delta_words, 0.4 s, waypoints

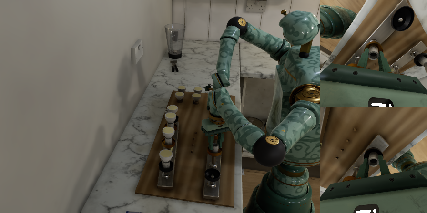R 253 806 1239, 0 100 0, 73 0 68, 28. L 208 776 1013, 0 100 0, -95 0 -33, 28. Base. Camera 1821, -1 51 86, 100 1 0

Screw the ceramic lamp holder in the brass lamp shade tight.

R up 2 ccw 11 open 12 L left 1 away 2 ccw 10 open 12 B500500500
